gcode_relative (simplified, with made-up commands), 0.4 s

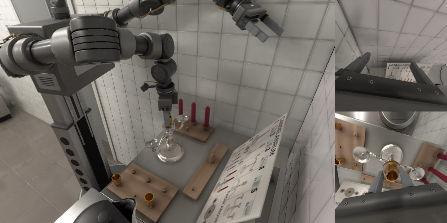R 520 -98 1063, 0 0 -100, -23 97 0, 42. L 845 3 1371, 75 -40 -53, -46 -89 2, 110. Camera 742 -689 1507, -29 79 -54, 95 31 -5

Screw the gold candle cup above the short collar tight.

T1 G91 G1 X0.5 Y0.3 Z-0.9 A0.1 B0.0 C36.9 S41.5
T2 G91 G1 X0.0 Y0.3 Z0.0
